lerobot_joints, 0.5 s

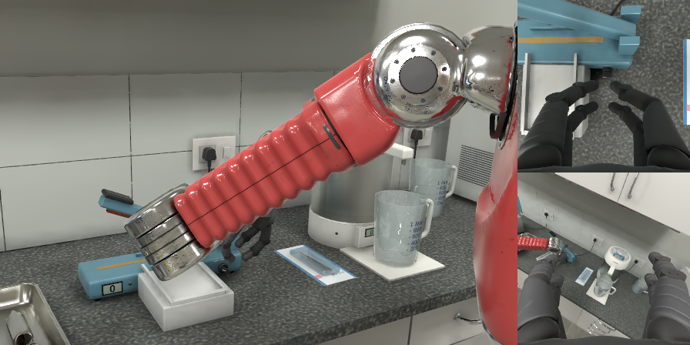R joints 82 33 -50 128 69 -59 104, 422 61 582, 43 86 -29, 88 -33 34, 126, tips 18 -74 147, 18 74 147, -18 74 147, -18 -74 147. L joints -9 52 7 110 -150 91 -34, 391 570 93, 20 37 -91, 74 -67 -11, 15, tips 18 16 147, 18 -15 147, -18 -16 147, -18 16 147. Torso joints 624. Camera -593 225 553, 92 28 -27, 30 -95 4
{"right_j1.pos": 82.4, "right_j2.pos": 32.9, "right_j3.pos": -49.9, "right_j4.pos": 128.3, "right_j5.pos": 68.9, "right_j6.pos": -59.0, "right_j7.pos": 103.7, "right_grip.pos": 100, "right_thumb_x.pos": 18.4, "right_thumb_y.pos": -73.8, "right_thumb_z.pos": 146.7, "right_index_x.pos": 18.4, "right_index_y.pos": 73.6, "right_index_z.pos": 146.7, "right_middle_x.pos": -18.4, "right_middle_y.pos": 73.6, "right_middle_z.pos": 146.7, "right_ring_x.pos": -18.4, "right_ring_y.pos": -73.6, "right_ring_z.pos": 146.7, "left_j1.pos": -8.7, "left_j2.pos": 52.3, "left_j3.pos": 6.9, "left_j4.pos": 109.9, "left_j5.pos": -150.4, "left_j6.pos": 90.6, "left_j7.pos": -33.7, "left_grip.pos": 12, "left_thumb_x.pos": 18.4, "left_thumb_y.pos": 15.9, "left_thumb_z.pos": 146.5, "left_index_x.pos": 18.4, "left_index_y.pos": -15.4, "left_index_z.pos": 146.6, "left_middle_x.pos": -18.4, "left_middle_y.pos": -16.1, "left_middle_z.pos": 146.6, "left_ring_x.pos": -18.4, "left_ring_y.pos": 15.7, "left_ring_z.pos": 146.6, "t1.pos": 624.2}

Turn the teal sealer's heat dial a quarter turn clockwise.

{"right_j1.pos": 82.4, "right_j2.pos": 32.9, "right_j3.pos": -49.9, "right_j4.pos": 128.4, "right_j5.pos": 68.8, "right_j6.pos": -59.0, "right_j7.pos": 103.7, "right_grip.pos": 100, "right_thumb_x.pos": 18.4, "right_thumb_y.pos": -73.8, "right_thumb_z.pos": 146.7, "right_index_x.pos": 18.4, "right_index_y.pos": 73.6, "right_index_z.pos": 146.7, "right_middle_x.pos": -18.4, "right_middle_y.pos": 73.6, "right_middle_z.pos": 146.7, "right_ring_x.pos": -18.4, "right_ring_y.pos": -73.6, "right_ring_z.pos": 146.7, "left_j1.pos": 6.6, "left_j2.pos": 51.7, "left_j3.pos": -4.9, "left_j4.pos": 90.0, "left_j5.pos": -143.5, "left_j6.pos": 93.5, "left_j7.pos": -39.1, "left_grip.pos": 12, "left_thumb_x.pos": 18.4, "left_thumb_y.pos": 16.1, "left_thumb_z.pos": 147.2, "left_index_x.pos": 18.4, "left_index_y.pos": -15.8, "left_index_z.pos": 146.8, "left_middle_x.pos": -18.4, "left_middle_y.pos": -15.9, "left_middle_z.pos": 147.2, "left_ring_x.pos": -18.4, "left_ring_y.pos": 16.2, "left_ring_z.pos": 146.2, "t1.pos": 624.7}
